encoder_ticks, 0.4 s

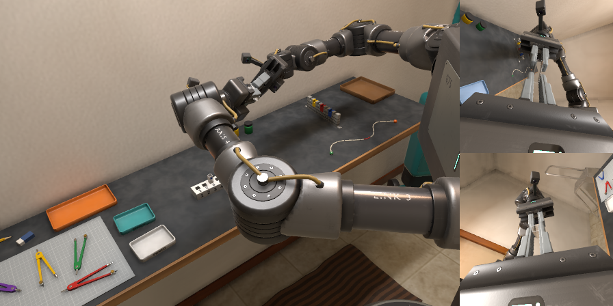R joints 60 64 -68 112 1 32 -48, 529 -188 312, 23 96 14, 60 -3 -80, 12. L joints 88 6 -75 67 -47 47 114, 527 -149 309, -42 -86 -28, -60 3 80, 12. Torso joints 710. Camera 397 674 752, 19 -78 -59, -98 -18 -8
2729,2776,1280,3323,2056,2409,1507,12,3044,2118,1192,2813,1508,2586,3347,12,710

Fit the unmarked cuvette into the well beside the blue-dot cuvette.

2729,2775,1280,3322,2056,2410,1507,8,3043,2119,1193,2815,1508,2584,3347,36,710
